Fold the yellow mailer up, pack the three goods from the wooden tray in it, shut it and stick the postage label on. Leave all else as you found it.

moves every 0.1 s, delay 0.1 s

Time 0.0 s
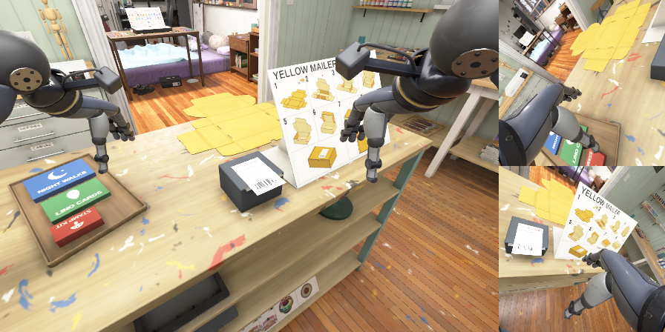C538 R548559336500600500499500600096t515488623i521606624m504606625r487607622l472604602e620539286 L432569352500600500502500400096t515512623i521394624m504394625r487393622l472396602e380563282 E500537

hold
L490499498500495500500
L473497495500488500500
L462496492500484500500
L459497490500483500500
L459499490500482500500
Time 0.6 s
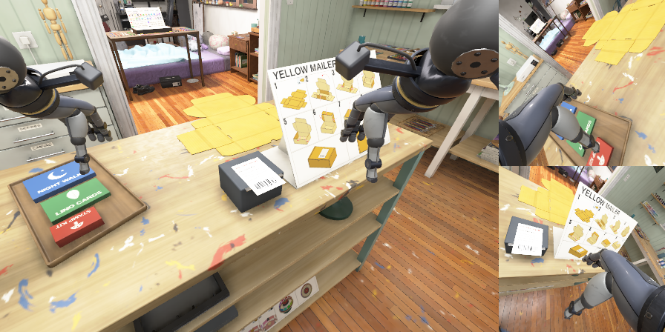C538 R548559336500600500499500600096t515488623i521606624m504606625r487607622l472604602e620539286 L420568349500600500519500402096t515512623i521394624m504394625r487393622l472396602e376562277 E500537

L459502489500482500500
L458506486500482501500
L457511483500482501500
L458515481500483500500
L459518480500483500500
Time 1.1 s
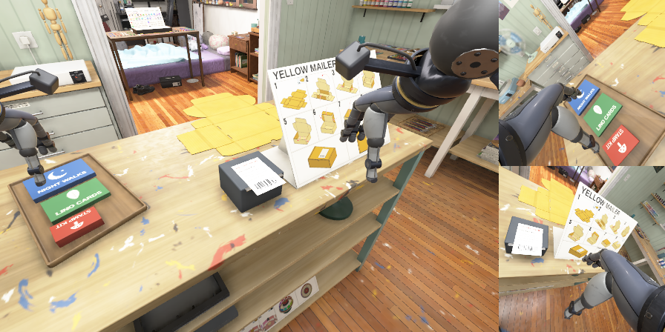C538 R548559336500600500499500600096t515488623i521606624m504606625r487607622l472604602e620539286 L398572341500600500550500414096t515512623i521394624m504394625r487393622l472396602e369562264 E500537

L459520479500483500500
L459520479500483500500
L459520479499484500500
L459520479499484500500
L470515484500488501500
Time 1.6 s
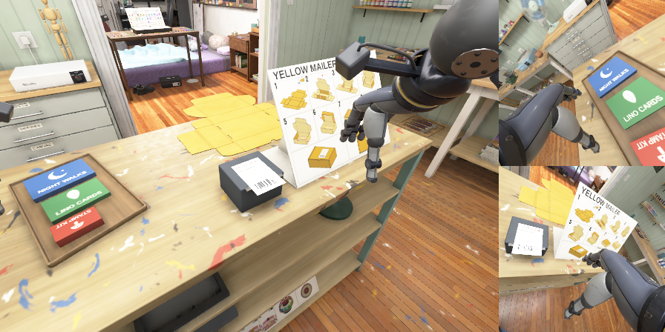C537 R548559336500600500499500600096t515488623i521606624m504606625r487607622l472604602e620539286 L376583330501600500574499433096t515512623i521394624m504394625r487393622l472396602e364560244 E500537

L487506493500494501500
hold
hold
L500501500
L500511500
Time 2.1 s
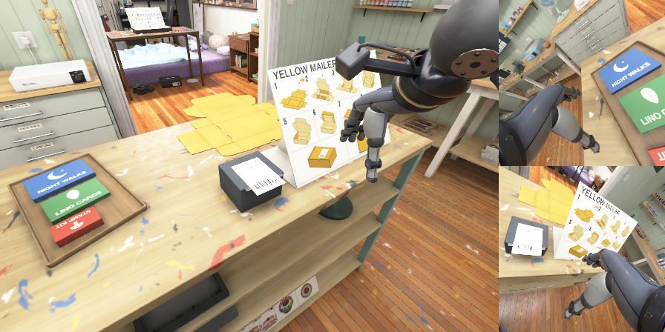C538 R548559336500600500499500600096t515488623i521606624m504606625r487607622l472604602e620539286 L370585327500600500580500440096t515512623i521394624m504394625r487393622l472396602e364558238 E500537

L500521501
L501525503
L501526503
L501526502
L502524503
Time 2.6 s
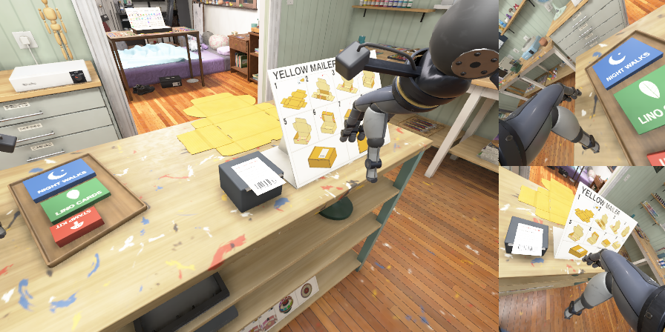C538 R548559336500600500499500600096t515488623i521606624m504606625r487607622l472604602e620539286 L370597328500600499580500440096t515512623i521394624m504394625r487393622l472396602e364558237 E500537

L505516506
L508507509
L506502506500501500500
hold
L500499500
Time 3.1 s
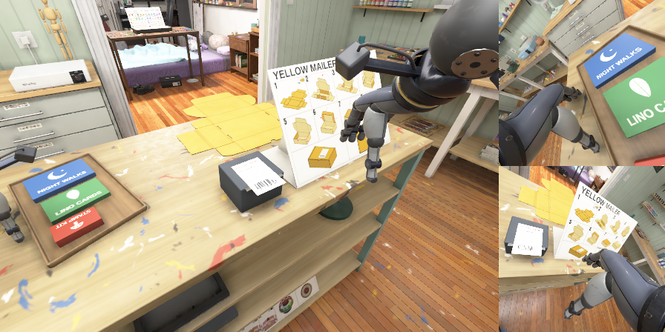C538 R548559336500600500499500600096t515488623i521606624m504606625r487607622l472604602e620539286 L373603331500600500579500439096t515512623i521394624m504394625r487393622l472396602e364560239 E500537

hold
L501500502
L507500508
L514500515
L517500520
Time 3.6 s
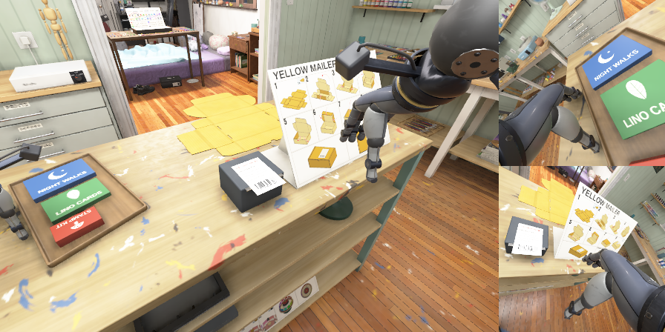C537 R548559336500600500499500600096t515488623i521606624m504606625r487607622l472604602e620539286 L375603333500600500579500439096t515512623i521394624m504394625r487393622l472396602e364561242 E500537

L518499521e506510528
L518500520e507508527
L518500520e507508525
L518500520i501500500e509507527
L518500520t502501500
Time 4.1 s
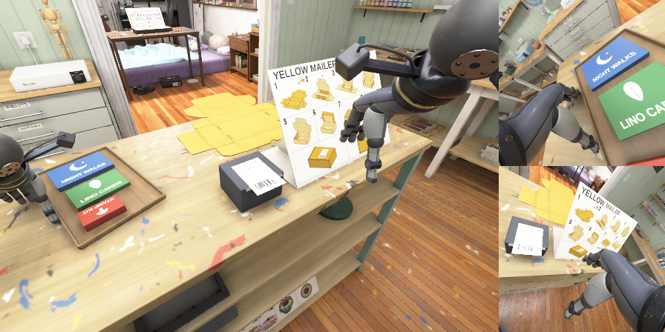C537 R548559336500600500499500600096t515488623i521606624m504606625r487607622l472604602e620539286 L384603344500600500579500439096t514512623i520394624m504394625r487393622l472396602e367566256 E500537

L518500520
L518500520
L517500520
L517500520
L518500519
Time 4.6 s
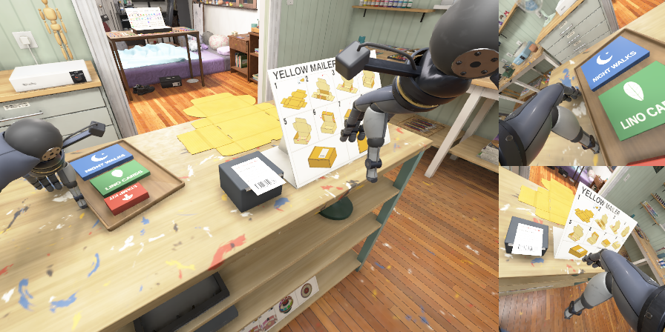C537 R548559336500600500499500600096t515488623i521606624m504606625r487607622l472604602e620539286 L393603355500600500579500439096t515513623i521395624m504394625r487393622l472396602e373570269 E500537

L516500518i501499500
L510500512
Lt501500500
hold
hold
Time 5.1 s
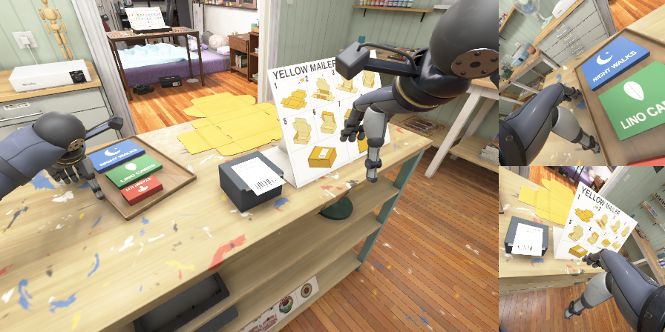C538 R548559336500600500499500600096t515488623i521606624m504606625r487607622l472604602e620539286 L398603361500600500579500439096t515513623i521394624m504394625r487393622l472396602e378572278 E500537

R516503496499501500500r500498500l500499501 L497496496
R532506493497502500500t500506502i500497501m500498500r500496500l500498501 L494491493
R539506491496503501500t500503501m500497500r500497500 L494477491t499500500i499500500
R538506491497503501500t500509502i500495501r500497500l500497501 L496466492
R538507491497503500500t500523504i500488503m500492501r500498500l500498501 L499468492501503500500
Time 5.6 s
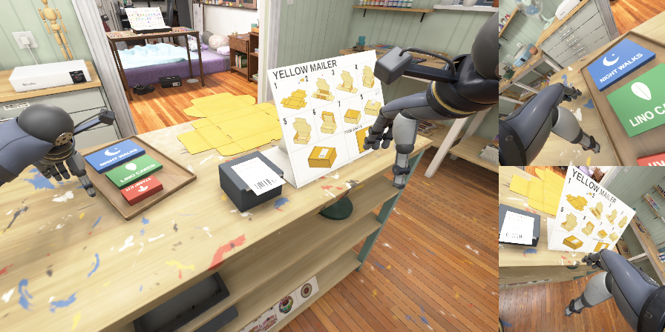C537 R560561333499600496502504600096t515492624i521603625m504604625r488603622l472602603e626543279 L396596358500600500579500439096t515513623i521395624m504394625r487393622l472396602e376570276 E500537

R537507491496502500500t500502500i500497500m500495500r500496500l500499501 L504475490501506500500t500496501i500503501m500504500r500504500l500503501
R537506491496502500500t500503500i500498500m500498500l500499501 L509483486501510501500t500491503i500505502m500503501
R537506492497503500500t500490497i500503498m500499499r500497500l500501499 L513488485502512501500t500498501i500503501m500503500l500501501
R538507492497503501500t500499500i500499500m500498500r500498500l500497502 L514492484502513500500t500493502i500502501r500503500l500502501
R538507492497503501500t500514501i500492501m500493500r500497500l500496502 L514494484502514500500t500484502i500506501m500504500r500505500l500503502
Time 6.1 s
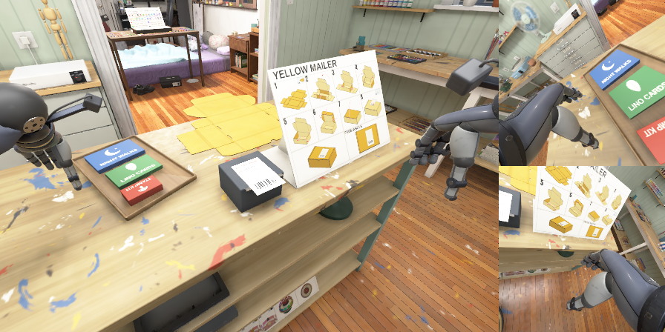C538 R581565328498599490507510599084t515499625i521597626m504599625r488598622l472600605e635549264 L400585352499600503569503428094t515508624i521399626m504397626r488397622l472398603e373566272 E500537

R537506492497503500500t500501500i500499500m500499500r500497500 L514494484503514501500t500496500i500502500m500504500l500501501
R537506491497502500500t500511500i500494500m500497500r500496500l500497501 L514493484503513501500i500502499m500505500r500505500l500502501
R537507491496502500500t500491498i500502499 L514493485502513500500t500505498i500501499m500504500
R538507492496503500500t500496498i500498499m500496500r500496500l500497501 L515493485502513500500t500500499i500502499m500505500r500505500
R538507492497503500500t500497499i500501500m500499500 L515494484502513501500t500497500i500504500m500505500l500504502
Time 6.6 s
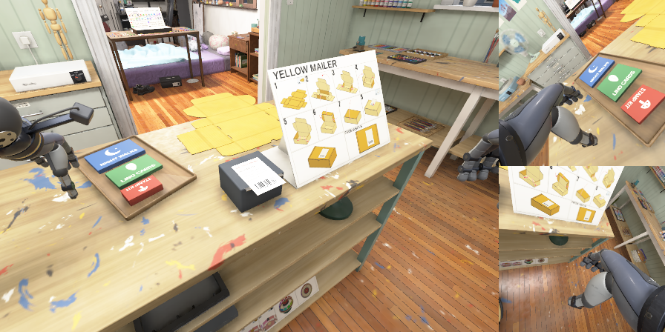C537 R601569324497599484511516598074t515504625i521592626m504594625r488594622l472595607e640554250 L408582344499600508548508413083t515502625i521404626m504403626r488404622l472402605e369565263 E500537

R537507492497503500500t500513500i500493500m500496500r500496500l500497501 L514494484502513501500t500493501m500502500r500505500l500506503
R537506491497503500500t500502500i500497500 L514493484502514500500t501478500i500512501m500505500
R537506491497503500500t500507500i500496500r500497500l501497501 L514493485502514500500t500497500i500504500m500505500r500505500l501500500
R537507492497502500500t501519498i500490500m500493500 L514493485502513500500t500501499i500503500l501504501
R537507492496502500500t500498500i500501500m500499500r500497500l500497501 L514493484502513501500t500497499i500502500m500504500r500505500l500506501
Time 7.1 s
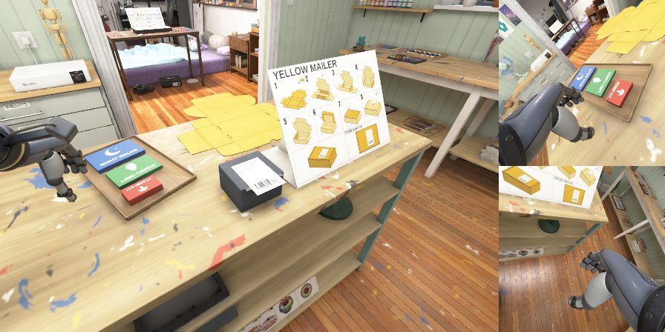C537 R621572319495598478517522596064t515509625i521587626m504589625r488589622l472591608e641557240 L416578336500599513525512404062t516489625i521413626m504411625r488411622l472407608e367563255 E500537

R538507492496503500500t500505499i500495499m500495499r500497500 L514493484502514501500t501481498i500510500m500506500
R538507492497503500500t500492500i500501500m500497500r500496500l500497500 L513493485502514500500t499497500i500503500r500505500l500505500
R537506491497503500500l500497500 L513494485502513500500t499504500i500502499m500504500
R537506491497503500500t500497500i500499500m500497500r500496500l500496500 L514494484503513500500t499506501i500502500m500504500r500504500l500504500
R537507492497503500500m500498500 L514493484503513501500t500498500i500503500m500501500r500503500
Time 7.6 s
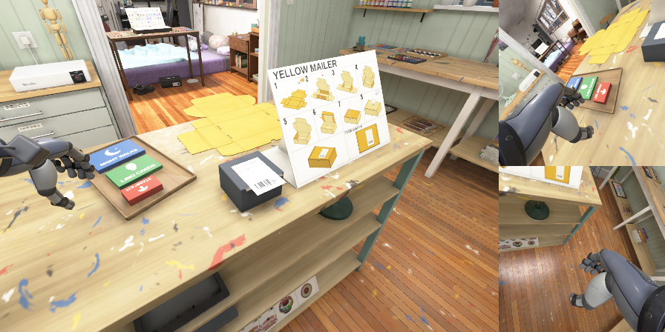C537 R642576315493596472521529593056t515512624i521583626m504583625r488584622l472586609e641557235 L423574327502599517500517401053t515486624i521418625m504417626r488417622l473416609e365560247 E500537

R538507492497502500500t500503500i500497500m500497500r500496500l500497500 L514493484502513501500t501486498i500506499m500502499r500505500l500504500
R538506492497502500500t500504500m500499500l500498500 L514493485502514500500t500498500i500502500
R534506492497503500500t500513499i500494500m500497500 L513494486502513500500t501487498i500509499m500507499
R521504495t500503500i500498500m500499500 L508496491501508500500t499505500i500500501m500503500
Rt500497500i500500499 Lt500505500i500499500m500502501
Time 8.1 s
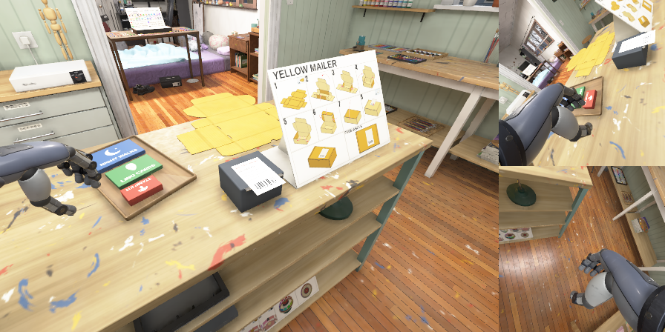C537 R661580311490594467525534590044t515520624i521578626m504580625r488580622l472582609e641557235 L431571320505598520477521405036t516476624i521426625m504423625r488423622l473420609e364557240 E500537

Ri500502500
hold
hold
hold
R500499500 L500499500
R500496500e500496500 L500496500e500496500
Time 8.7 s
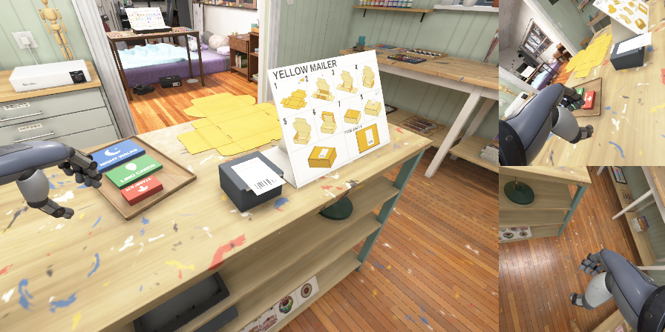C537 R661580311491594467526534591050t515514624i521579626m504579625r488580622l472582609e641557235 L431571319505598520476521405045t515483624i521423625m504423626r488423622l473420609e364557239 E500537

R500491500e500491500 L500491500e500491500
R500487500e500486500 L500487500e500486499
R500483500e500482500 L500483500e500482499
R500479500e500479500 L500479500e500479500
R500475500e500478501 L500476500e500479502
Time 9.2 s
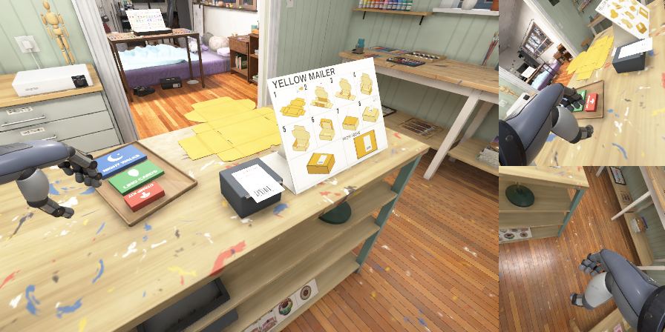C538 R661580311491594467526534591050t515514624i521579626m504579625r488580622l472582609e641558235 L431571319505598520476521405045t515483624i521423625m504423626r488423622l473420609e364558239 E500537

R500473500e500478503 L500474499e500480503
R500476500e500479502 L500476500e500480502
R500478500e500479501 L500477500e500479501
R500479500e500479500 L500478500e500479500
R500480500e500479500 L500480500e500479499
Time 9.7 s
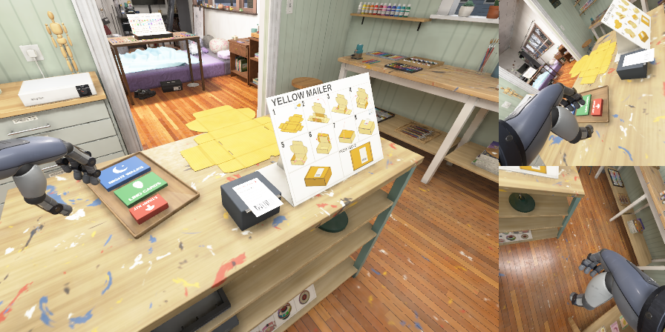C538 R662578311491594467525534591050t515514624i521579626m504579625r488580622l472582609e641558236 L431569319505598520476521405045t515483624i521423625m504423626r488423622l473420609e364559240 E500537

R499480500e500479500 L500480500e500479499
R499478499e500479500 L500479500e500479500
R500479499e500479500 L500480500e500480499
R501480500e500480500 L500481500e500480499
R500481500e500480500 L500481500e500480499
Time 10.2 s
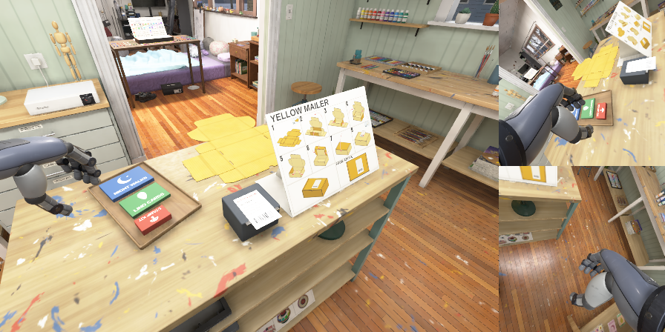C538 R661578311491594467526534591050t515514624i521579626m504579625r488580622l472582609e641558236 L431569319505598520476521405045t515483624i521423625m504423626r488423622l473420609e364558240 E500537

R500480500e500480501 L500479500e500480500
R500480500e500480501 L500479500e500481500
R500480500e500480501 L500480500e500481500
R500481500e500480500 L500482500e500481499
R500482500e500480500 L500482500e500481498
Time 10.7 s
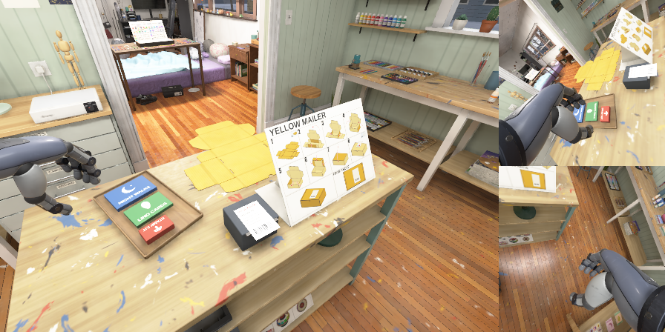C538 R662578311491594467526534591050t515514624i521579626m504579625r488580622l472582609e641558236 L431569320505598520476521405045t515483624i521423625m504423626r488423622l473420609e364558240 E500537

R500480500e500481500 L500480499e500481499
R499481500e500481500 L500480499e500481499
R499481500e500481500 L500481500e500481500
R500481500e500481500 L499481500e500482500
R500482500e500482500 L499482500e500482499
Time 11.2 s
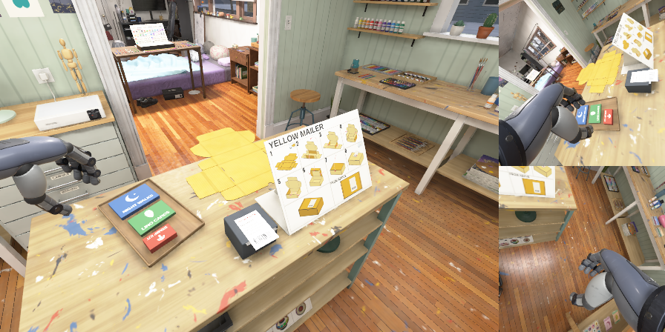C538 R661578311491594467526534591050t515514624i521579626m504579625r488580622l472582609e641558236 L431569319505598520476521405045t515483624i521423625m504423626r488423622l473420609e364558240 E500537

R500482500e500482500 L500483500e500482500
R500481500e500482500 L500482500e500482500
R500482499e500482500 L500482500e500482500
R500483500e500482500 L500482500e500482500
R500483500e500482500 L500483500e500482499
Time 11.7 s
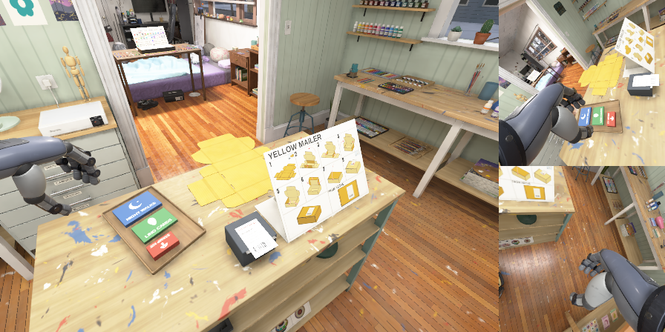C538 R661578311491594467526534590050t515514624i521579626m504579625r488580622l472582609e641558236 L431569319505598520476521405045t515483624i521423625m504423626r488423622l473420609e364558240 E500537

R500485500e500482499 L500485500e500482498
R500489500e500484497 L500489500e500482496
R500494500e500490498 L500494500e500488497
Le500496499
hold
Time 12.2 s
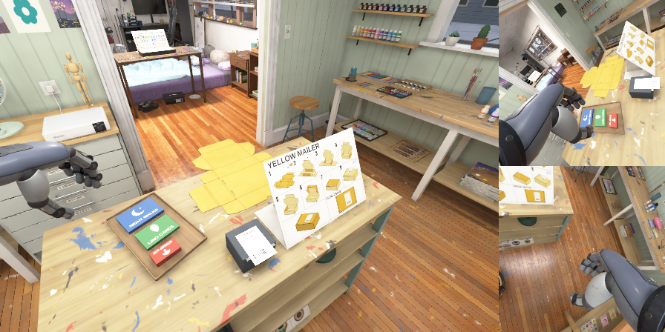C537 R661580311491594467525534591050t515514624i521579626m504579625r488580622l472582609e641557235 L431571319505598520476521405045t515483624i521423625m504423626r488423622l473420609e364557239 E500537

R500499500
hold
hold
B500500502
B500500509
B500500520
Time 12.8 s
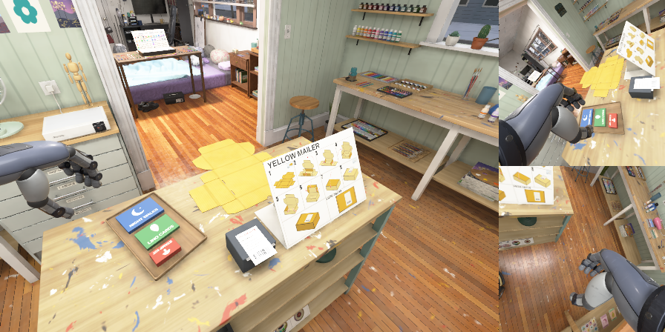C537 R661580311491594467526534591050t515514624i521579626m504579625r488580622l472582609e641557235 L431571319505598520476521405045t515483624i521423625m504423626r488423622l473420609e364557239 E500537

R499500501 L499500500 B500500531
R498499501 B500500541
R498499501 L498500499 B500500550
B500500559
R499500501 B500500566
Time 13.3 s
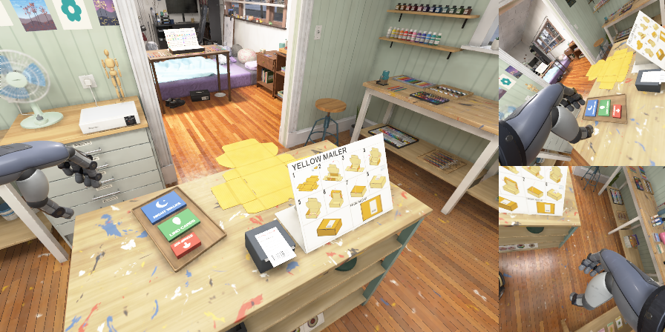C538 R661580311491594467526534591050t515514624i521579626m504579625r488580622l472582609e641557235 L431571319505598520476521405045t515483624i521423625m504423626r488423622l473420609e364557239 E500537

B500500571
R499499501500499500500 L499500500 B500500575
B500500578
B500500580
B500500580
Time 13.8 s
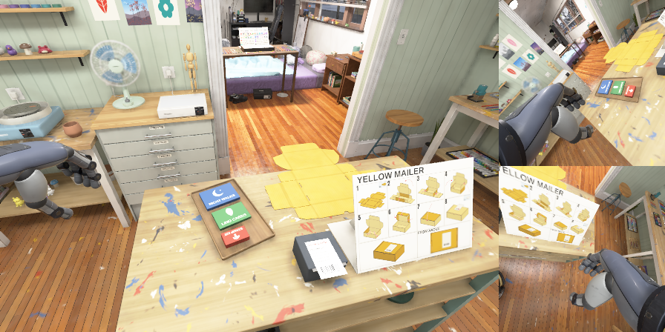C538 R661580311491594467525534591050t515514624i521579626m504579625r488580622l472582609e641557235 L431571319505598520476521405045t515483624i521423625m504423626r488423622l473420609e364557238 E500537

B500500579
B500500576
B500500571
R500500499 B500500564
B500500556
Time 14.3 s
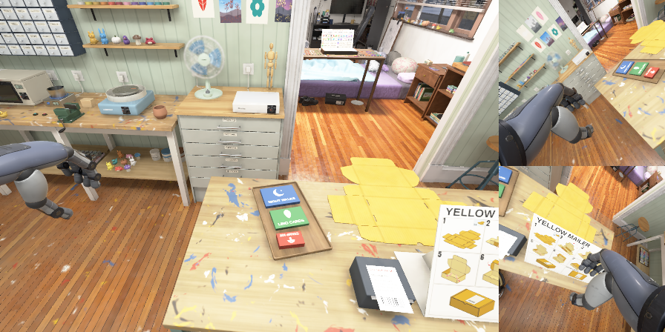C538 R661579311491594467525534591050t515514624i521579626m504579625r488580622l472582609e641557235 L431571319505598520476521405045t515483624i521423625m504423626r488423622l473420609e364557238 E500537

B500500548
R501500499 B500500539
L501500500 B500500529
R501500499 B500500518
R501500499500501500500
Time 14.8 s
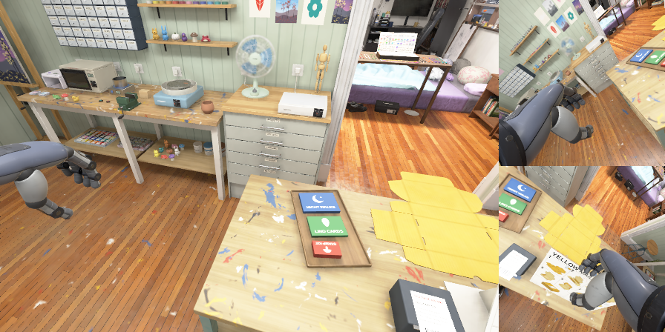C538 R661579311491594467525534591050t515514624i521579626m504579625r488580622l472582609e641557235 L431571319505598520476521405045t515483624i521423625m504423626r488423622l473420609e364557238 E500537

R502500498 L502499500
hold
hold
hold
hold
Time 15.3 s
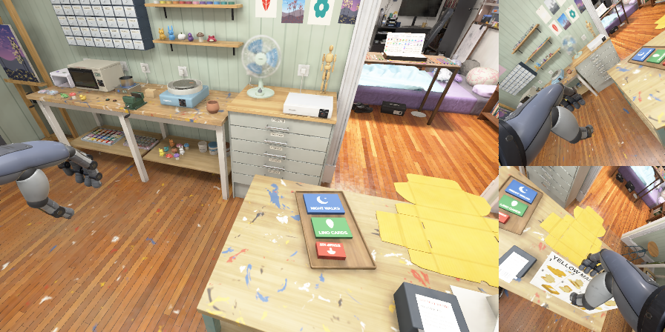C538 R662580311491594467525534590050t515514624i521579626m504579625r488580622l472582609e641557235 L431571319505598520476521405045t515483624i521423625m504423626r488423622l473420609e364557239 E500537

E492502
E469506
E436513
E403520
E380525
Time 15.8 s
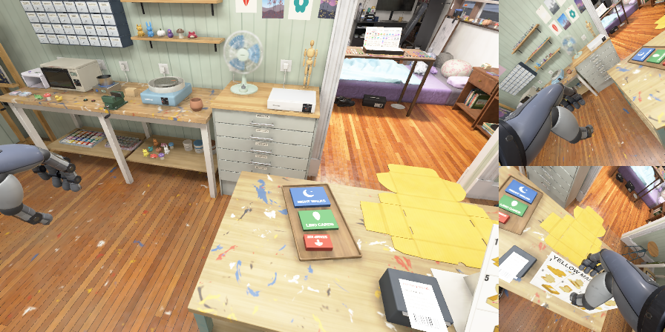C539 R652579327494594466516534593050t515514624i521579626m504579625r488580622l472582609e640557250 L422570311503598520486521403045t515483624i521423625m504423626r488423622l473420609e363556224 E494538

E371527
E380525
E404520
E439512
hold
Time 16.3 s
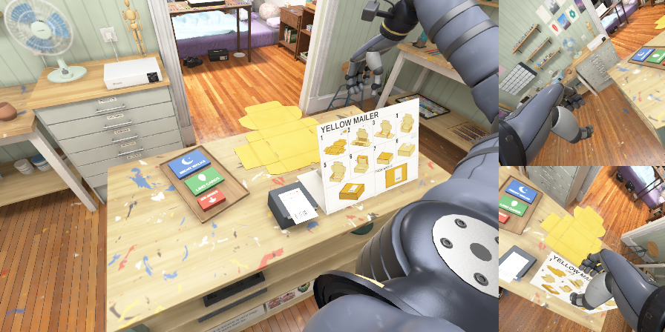C546 R566576397515594470458534584050t515514624i521579626m504579625r488580622l472582609e602554327 L389568250490598518546521413045t515483624i521423625m504423626r488423622l473420609e393554145 E458546

hold
hold
hold
hold
hold
R509507514499500499500
